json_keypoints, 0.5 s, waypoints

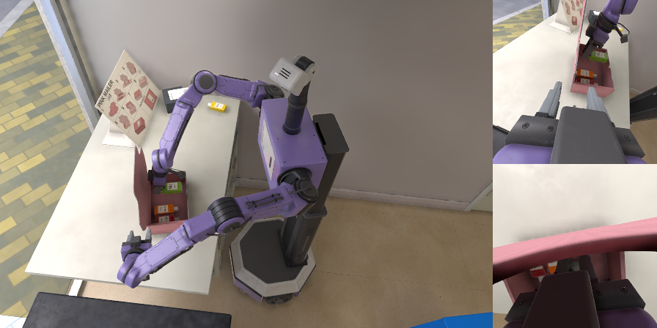R 583 -39 94, 25 -1 -97, -2 -100 0, 19. L 629 225 204, -1 -87 -50, -100 1 0, 50. Base. Camera 409 857 1394, -14 -60 -79, -98 17 5
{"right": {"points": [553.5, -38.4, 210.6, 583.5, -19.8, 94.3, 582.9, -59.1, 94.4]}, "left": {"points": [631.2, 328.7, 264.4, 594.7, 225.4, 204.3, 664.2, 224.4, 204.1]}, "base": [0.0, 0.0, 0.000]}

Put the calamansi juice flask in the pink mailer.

{"right": {"points": [556.8, -30.8, 140.2, 587.4, -16.2, 24.1, 586.9, -45.8, 24.0]}, "left": {"points": [631.2, 327.8, 264.7, 594.6, 224.5, 204.7, 664.2, 223.5, 204.4]}, "base": [0.1, 0.0, 0.000]}
